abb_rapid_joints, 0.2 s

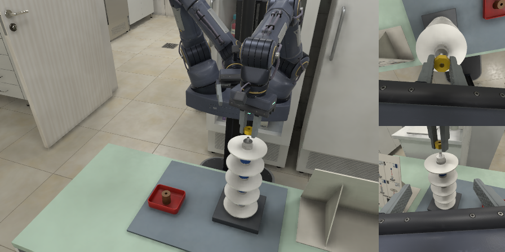R joints -30 30 22 128 52 -54 130, 445 65 341, 87 31 -38, 33 -94 0, 110. L joints -30 51 -34 52 6 85 167, 598 120 337, 0 0 -100, -32 -95 0, 25. Torso joints 530. Base. Camera 1296 189 824, -78 -27 -56, -32 95 -2
T_ROB_R: MoveAbsJ [-29.8,30.1,22.1,128.1,51.8,-53.5,129.8], vmax, fine, tool0;
T_ROB_R: g_MoveTo 109.9;
T_ROB_L: MoveAbsJ [-30.3,50.5,-34.5,52.2,6.2,84.9,166.9], vmax, fine, tool0;
T_ROB_L: g_MoveTo 24.9;
Set_torso [529.6];
Set_base [0.0,0.0,0.0];

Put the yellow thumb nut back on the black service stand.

T_ROB_L: MoveAbsJ [-30.4,50.5,-34.5,53.2,6.2,84.0,166.8], vmax, fine, tool0;
T_ROB_L: g_MoveTo 0.0;
